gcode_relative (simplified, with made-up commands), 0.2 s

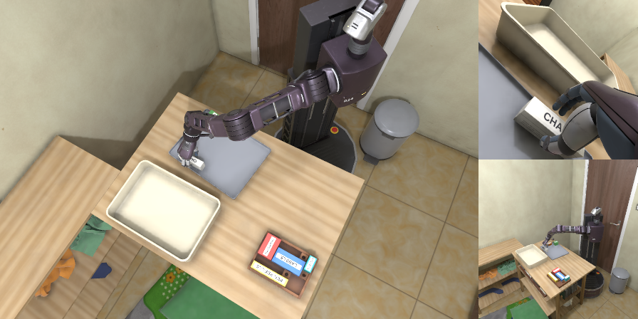R 16 -653 851, 0 1 -100, 59 -81 -1, 40, tips 13 13 104, 20 65 105, 5 66 105, -8 34 55, -18 33 50. Base. Camera 624 -607 2148, -37 9 -92, 40 92 -7

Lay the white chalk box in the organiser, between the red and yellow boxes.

G91 G1 X0.0 Y0.0 Z0.0 A0.0 B0.0 C0.0 S30.1
M100 (thumb) -0.1 5.6 -0.1
M100 (index) 0.0 -5.1 0.0
M100 (middle) 0.0 -5.2 0.0
